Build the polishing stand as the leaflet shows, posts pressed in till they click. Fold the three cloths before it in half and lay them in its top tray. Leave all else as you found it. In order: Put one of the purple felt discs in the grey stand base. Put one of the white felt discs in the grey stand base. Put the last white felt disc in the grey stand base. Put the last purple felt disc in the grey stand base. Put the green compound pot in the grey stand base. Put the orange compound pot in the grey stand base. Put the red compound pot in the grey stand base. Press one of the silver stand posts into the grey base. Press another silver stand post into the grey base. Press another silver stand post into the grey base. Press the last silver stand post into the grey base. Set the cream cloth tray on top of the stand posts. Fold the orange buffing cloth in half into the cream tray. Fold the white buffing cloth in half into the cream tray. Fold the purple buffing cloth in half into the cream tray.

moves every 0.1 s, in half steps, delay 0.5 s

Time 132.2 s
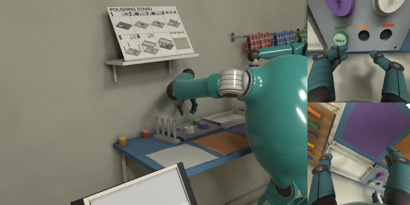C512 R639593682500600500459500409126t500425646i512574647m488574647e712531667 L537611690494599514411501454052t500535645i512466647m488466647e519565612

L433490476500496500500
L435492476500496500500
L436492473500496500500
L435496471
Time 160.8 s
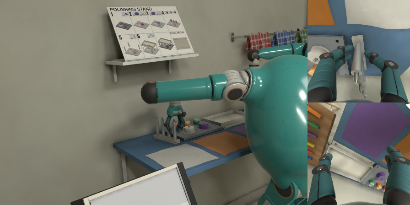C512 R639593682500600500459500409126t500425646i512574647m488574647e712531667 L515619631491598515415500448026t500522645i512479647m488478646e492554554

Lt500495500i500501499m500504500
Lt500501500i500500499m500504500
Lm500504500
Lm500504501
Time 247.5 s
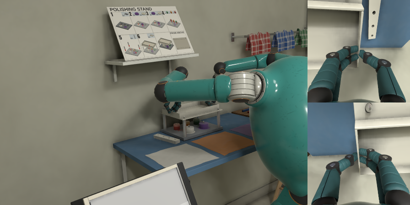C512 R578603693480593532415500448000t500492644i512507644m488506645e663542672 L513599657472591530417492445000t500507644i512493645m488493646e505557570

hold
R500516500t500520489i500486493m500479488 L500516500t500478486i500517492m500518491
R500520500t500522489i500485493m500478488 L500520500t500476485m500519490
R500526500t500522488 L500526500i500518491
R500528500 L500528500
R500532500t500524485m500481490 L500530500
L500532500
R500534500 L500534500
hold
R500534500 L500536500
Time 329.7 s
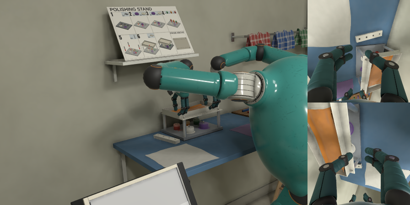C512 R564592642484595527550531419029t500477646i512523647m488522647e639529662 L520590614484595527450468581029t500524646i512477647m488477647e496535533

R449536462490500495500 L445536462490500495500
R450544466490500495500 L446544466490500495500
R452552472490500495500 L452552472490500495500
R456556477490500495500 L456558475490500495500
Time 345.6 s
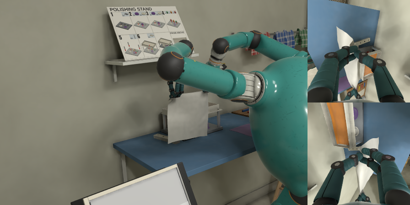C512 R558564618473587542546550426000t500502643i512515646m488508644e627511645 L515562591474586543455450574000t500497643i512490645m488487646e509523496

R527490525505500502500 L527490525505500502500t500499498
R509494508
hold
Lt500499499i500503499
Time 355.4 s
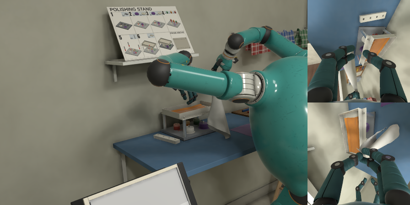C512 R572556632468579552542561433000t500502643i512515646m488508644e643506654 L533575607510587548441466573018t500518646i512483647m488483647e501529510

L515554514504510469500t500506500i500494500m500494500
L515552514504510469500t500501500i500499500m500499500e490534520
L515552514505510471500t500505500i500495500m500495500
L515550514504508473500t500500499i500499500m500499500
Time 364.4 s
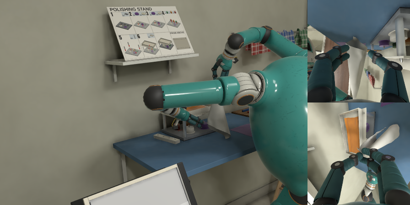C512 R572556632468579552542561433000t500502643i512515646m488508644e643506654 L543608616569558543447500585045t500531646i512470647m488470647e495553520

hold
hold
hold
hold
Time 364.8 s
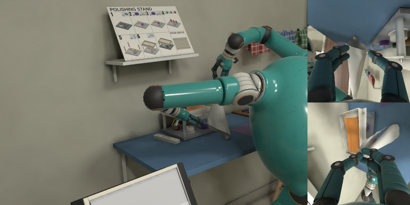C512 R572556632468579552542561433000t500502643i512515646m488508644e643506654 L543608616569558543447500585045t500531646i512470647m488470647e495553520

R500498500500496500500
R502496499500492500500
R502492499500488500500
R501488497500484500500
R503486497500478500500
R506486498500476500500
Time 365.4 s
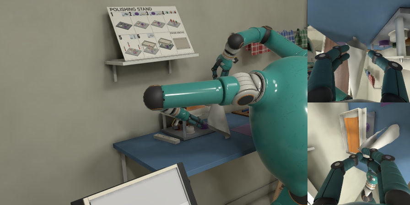C512 R572556632468579552542561433000t500502643i512515646m488508644e643506654 L543608616569558543447500585045t500531646i512470647m488470647e495553520

R505488496500474500500
R503490497500474500500
R503494497498474501500
R504496499498474501500
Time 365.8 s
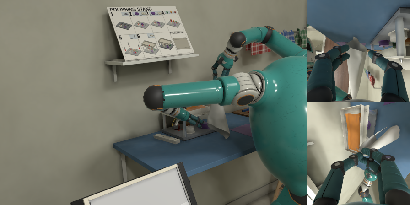C512 R573554631463579549549561438000t500502643i512515646m488508644e646506655 L543608616569558543447500585045t500531646i512470647m488470647e495553520

R503498497500474500500
R503500497500472500500
R505498496500472500500
R505500496500474500500
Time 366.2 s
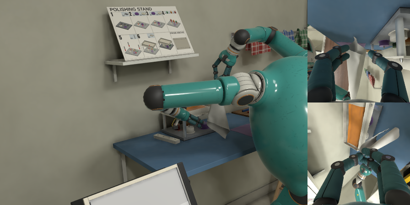C512 R573552631454579541560561448000t500502643i512515646m488508644e652508658 L543608616569558543447500585045t500531646i512470647m488470647e495553520

R503498497500474500500
R503498497500474500500
R503500497500474500500
R503500497500474500500
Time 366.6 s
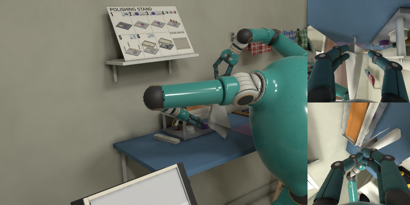C512 R574551630447579531569561461000t500502643i512515646m488508644e658511662 L543608615569558543447500585045t500531646i512470647m488470647e495553520

R503500497498474501500e526512508
R503498497498474501500
R504498499500474500500
R503498497500474500500
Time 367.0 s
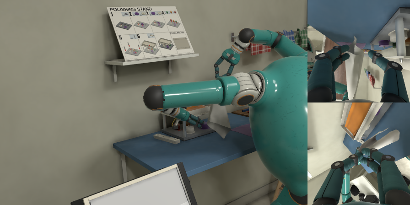C512 R575551629442579520575561475000t500502643i512515646m488508644e663515665 L543608616569558543447500585045t500531646i512470647m488470647e495553520

R503500497500474500500
R503498497500474500500
R504498499500474500500
R503500497498476501500
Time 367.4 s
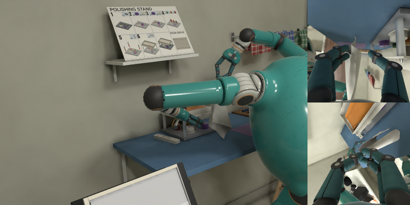C512 R576551628439579507579561492000t500502643i512515646m488508644e669519667 L543608616569559543447500585045t500531646i512470647m488470647e495553520

R501500497500480500500
R501500497500484500500
R501500497500488500500
R500500500500494500500
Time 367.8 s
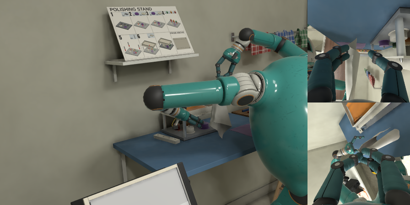C512 R576551627439579496579561506000t500502643i512515646m488508644e671522669 L543608616569559543447500585045t500531646i512470647m488470647e495553520

hold
R500500500500498500500
hold
hold
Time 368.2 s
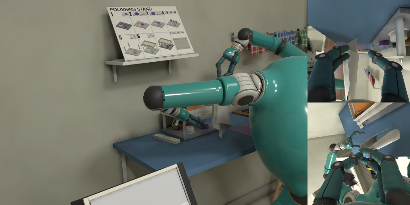C512 R577551626440579488577561517000t500502643i512515646m488508644e673525670 L543608616569559543447500585045t500531646i512470647m488470647e495553520

hold
hold
hold
hold
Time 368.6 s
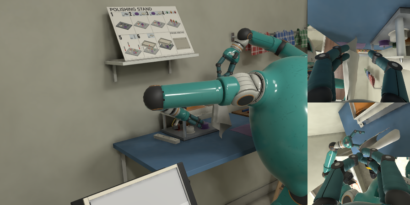C512 R577551626440579486577561519000t500502643i512515646m488508644e673526670 L543608616569558543447500585045t500531646i512470647m488470647e495553520

hold
hold
hold
hold
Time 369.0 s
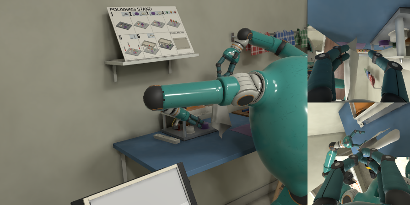C512 R577551626440579486577561519000t500502643i512515646m488508644e673526670 L543608616569558543447500585045t500531646i512470647m488470647e495553520

hold
hold
hold
hold
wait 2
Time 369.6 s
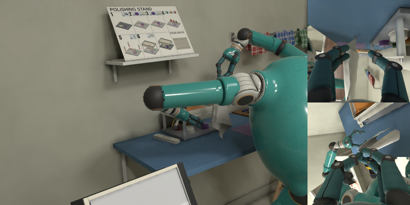C512 R577551626440579486577561519000t500502643i512515646m488508644e673526670 L543608616569558543447500585045t500531646i512470647m488470647e495553520

hold
hold
hold
hold
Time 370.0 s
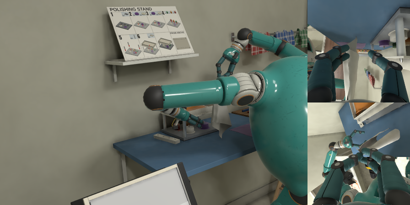C512 R577551626440579486577561519000t500502643i512515646m488508644e673526670 L543608616569558543447500585045t500531646i512470647m488470647e495553520

hold
hold
hold
hold
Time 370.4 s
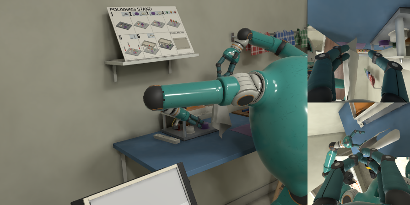C512 R577551626440579486577561519000t500502643i512515646m488508644e673526670 L543608616569559543447500585045t500531646i512470647m488470647e495553520

hold
hold
hold
hold
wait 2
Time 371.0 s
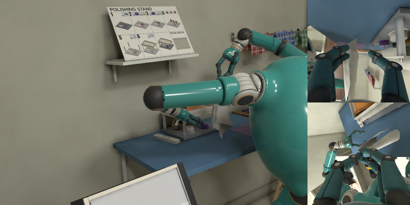C512 R577551626440579486577561519000t500502643i512515646m488508644e673526670 L543608616569559543447500585045t500531646i512470647m488470647e495553520

hold
hold
hold
hold
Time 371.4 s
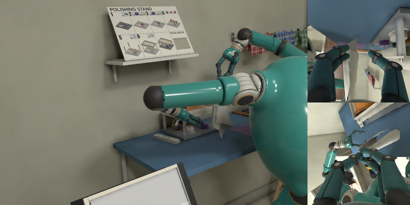C512 R577551626440579486577561519000t500502643i512515646m488508644e673526670 L543608616569559543447500585045t500531646i512470647m488470647e495553520

hold
hold
hold
hold
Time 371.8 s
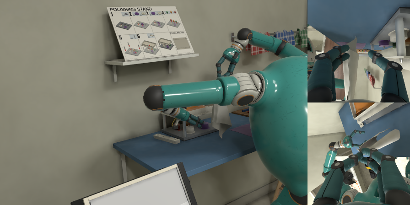C512 R577551626440579486577561519000t500502643i512515646m488508644e673526670 L543608616569558543447500585045t500531646i512470647m488470647e495553520

hold
hold
hold
hold
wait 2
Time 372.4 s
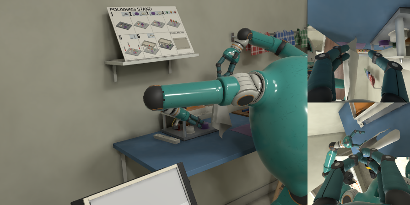C512 R577551626440579486577561519000t500502643i512515646m488508644e673526670 L543608616569558543447500585045t500531646i512470647m488470647e495553520

hold
hold
hold
hold
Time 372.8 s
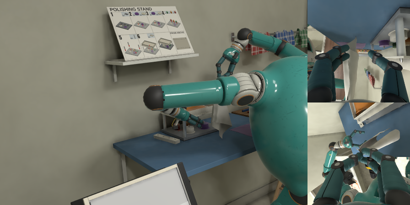C512 R577551626440579486577561519000t500502643i512515646m488508644e673526670 L543608616569558543447500585045t500531646i512470647m488470647e495553520

hold
hold
hold
hold
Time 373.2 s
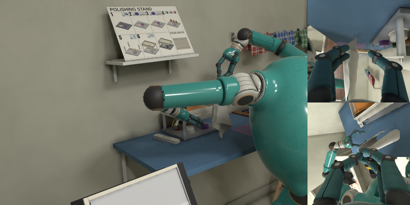C512 R577551626440579486577561519000t500502643i512515646m488508644e673526670 L543608616569558543447500585045t500531646i512470647m488470647e495553520

hold
hold
hold
hold
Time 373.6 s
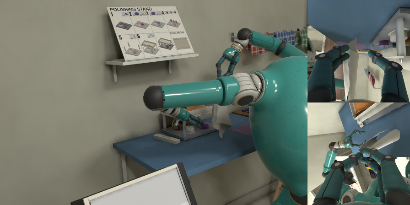C512 R577551626440579486577561519000t500502643i512515646m488508644e673526670 L543608616569558543447500585045t500531646i512470647m488470647e495553520

hold
hold
hold
hold
hold
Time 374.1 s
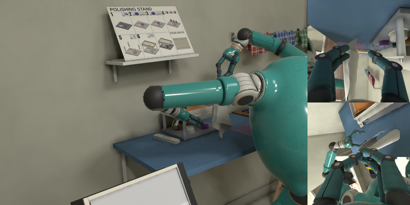C512 R577551626440579486577561519000t500502643i512515646m488508644e673526670 L543608616569558543447500585045t500531646i512470647m488470647e495553520

hold
hold
hold
hold
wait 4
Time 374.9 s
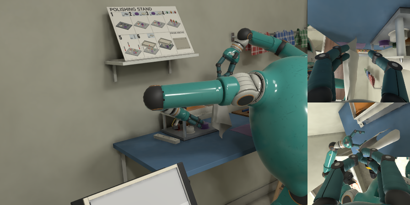C512 R577551626440579486577561519000t500502643i512515646m488508644e673526670 L543608616569558543447500585045t500531646i512470647m488470647e495553520

hold
hold
L503498501501504497500
L507496502502508495500t500499500i500501500m500501500
L513494502504512492500
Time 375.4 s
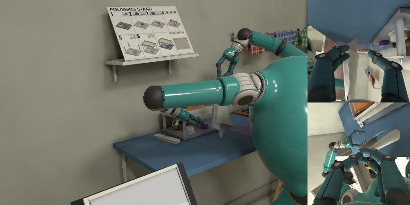C512 R577551626440579486577561519000t500502643i512515646m488508644e673526670 L543608616569559543447500585045t500531646i512470647m488470647e495553520

L518492502502516489500
L523490505504522486500t500496499i500504499m500504499
L527488506507524485500t500497500i500503500m500503500
L530486507507526483500t500497499i500503499m500503499
L529488505505526484500t500498500i500502500m500502500
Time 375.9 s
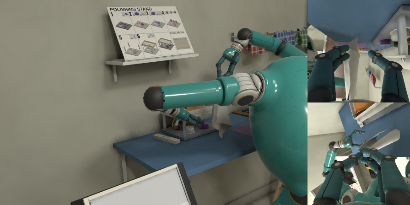C512 R577551626440579486577561519000t500502643i512515646m488508644e673526670 L544607616571557541450500586045t500531646i512470647m488470647e495554521

L528488507505526484500t500497500i500503500m500502500
L525488506506524485500t500499500i500502500e506524542
L523490505504520488500t500498500i500502500m500502500e506518536
L518492504503516490500t500500501i500501500m500501500e505516528
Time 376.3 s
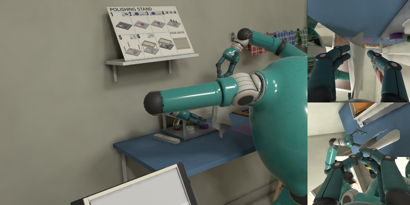C512 R577551626440579486577561519000t500502643i512515646m488508644e673526670 L549605616582548532463501593039t500528645i512472647m488472647e495560526

L513496502502510493500i500500501e505514520
L507496502502506495500i500499500e501508510
L504498501
hold
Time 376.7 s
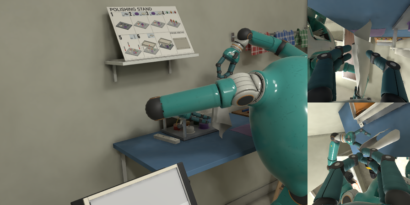C512 R577551626440579486577561519000t500502643i512515646m488508644e673526670 L555602617591537517481501598034t500526645i512475647m488474647e496567535

L500498500500500500500
hold
hold
R500500500
